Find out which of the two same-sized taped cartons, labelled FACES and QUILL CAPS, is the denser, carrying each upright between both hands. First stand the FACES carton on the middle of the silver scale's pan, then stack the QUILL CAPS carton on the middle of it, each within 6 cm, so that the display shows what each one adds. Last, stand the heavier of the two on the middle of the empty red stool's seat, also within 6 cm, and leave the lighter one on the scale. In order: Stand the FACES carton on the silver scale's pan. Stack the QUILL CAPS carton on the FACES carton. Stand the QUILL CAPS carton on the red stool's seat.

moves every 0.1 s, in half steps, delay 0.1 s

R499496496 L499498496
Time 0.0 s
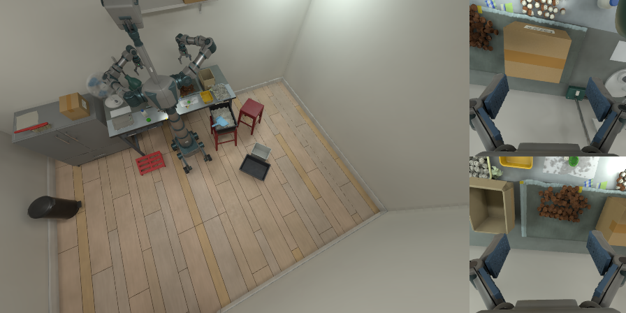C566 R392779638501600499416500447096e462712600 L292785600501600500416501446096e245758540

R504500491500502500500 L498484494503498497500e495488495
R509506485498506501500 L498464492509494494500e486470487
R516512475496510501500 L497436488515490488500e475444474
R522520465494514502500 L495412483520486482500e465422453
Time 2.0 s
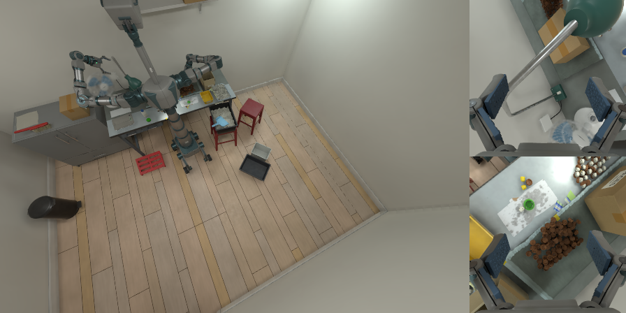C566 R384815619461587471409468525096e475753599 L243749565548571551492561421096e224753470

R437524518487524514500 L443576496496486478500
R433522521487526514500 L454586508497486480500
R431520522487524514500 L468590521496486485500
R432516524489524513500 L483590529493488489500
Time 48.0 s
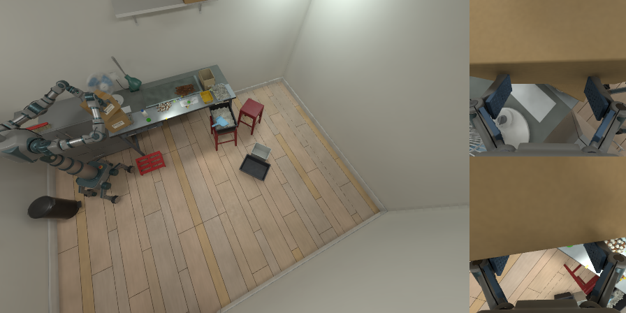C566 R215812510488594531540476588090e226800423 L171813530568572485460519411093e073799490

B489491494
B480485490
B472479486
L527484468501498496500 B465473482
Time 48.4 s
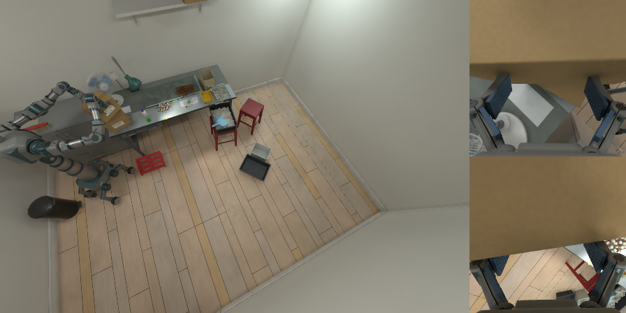C566 R219812501489594531542476588090e231800409 L175813522568571483458519411093e080799481

B459468479
B454465476
L523486476 B449463474
B447462472
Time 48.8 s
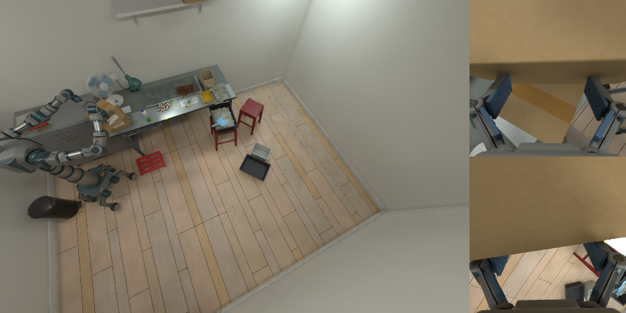C566 R237812470491594532548476585090e242800377 L195814494566572479452519415093e097799459

B446461471
B445461472
B446461473
B450463474
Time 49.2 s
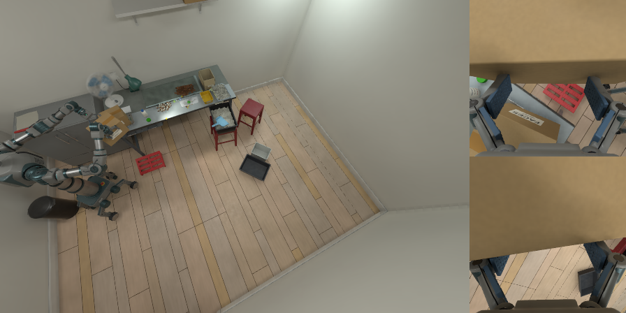C566 R255812430493594533555476580090e251800338 L215813458564572473445519419093e113799432

B454466475
B459470478
B465474482
B472479485
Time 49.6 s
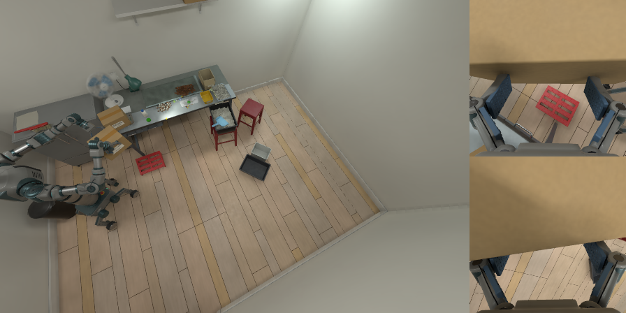C566 R267812396495594534560475576090e256800307 L229813426562572469439520423093e124800410

B479484489
B488491494
hold
B501498499
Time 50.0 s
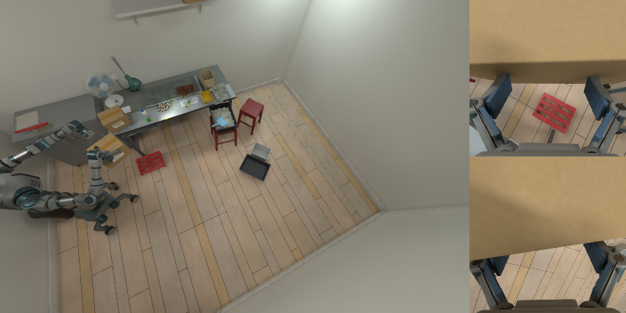C566 R271812382496594534562475574090e257800297 L233813413561572468437520425093e127800402

B504495499
L511486472 B505492498
B507489497
B509486497
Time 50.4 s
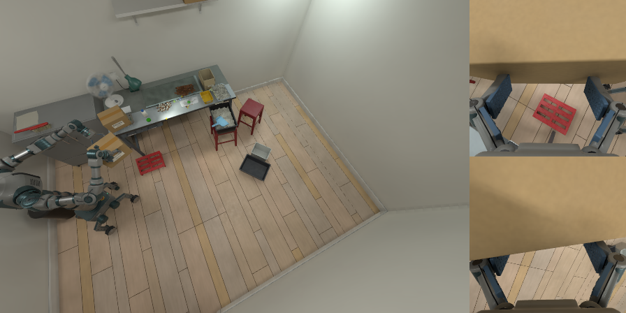C566 R272811383497594533562476574090e261800296 L235813415562571467437519425093e132800402

B510483496
L518488475 B511480495
B514478494
B516476493
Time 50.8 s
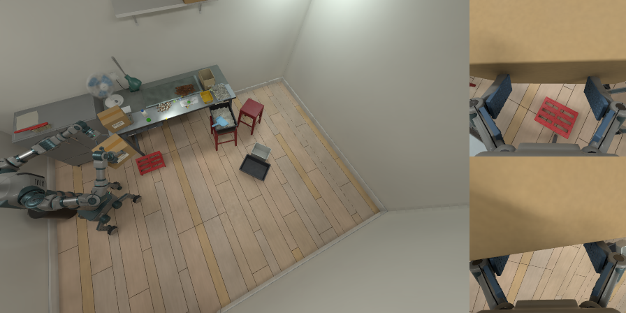C566 R283812381497594534563476573090e271800294 L247813413561572466436519426093e144799402

B517473493
L512486476 B518470492
B520467491
B521464491
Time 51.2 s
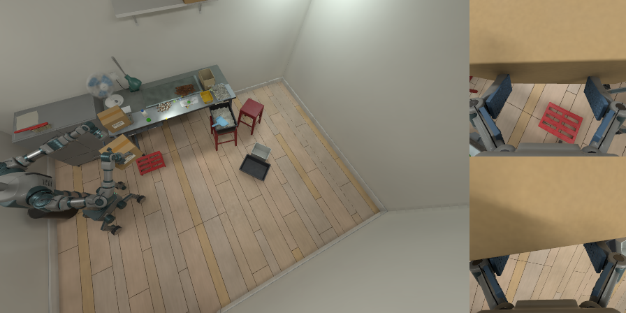C566 R299812378498594534565476572090e285800291 L263813411560572464434519428093e162799402

B523462490
B524459489
B525457488
B527455488
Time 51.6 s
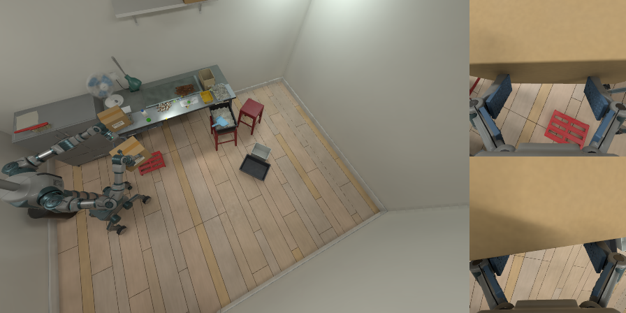C566 R322812373499594534568476570090e305800286 L287813407559572463432519430093e185799401

B529453488
B530451487
B530449486
B531447486
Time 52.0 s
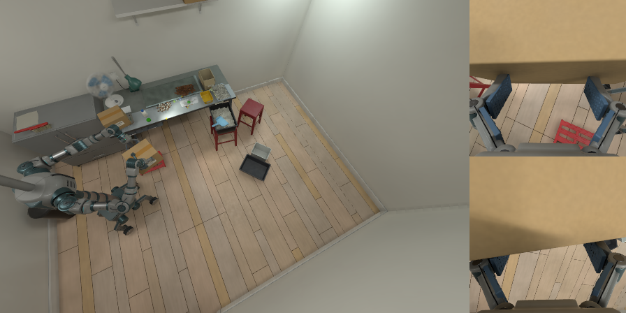C566 R348812366500594534570476567090e329800280 L315813402557572460429519432093e214799400

B533445486
B534443485
B534442484
B535441484
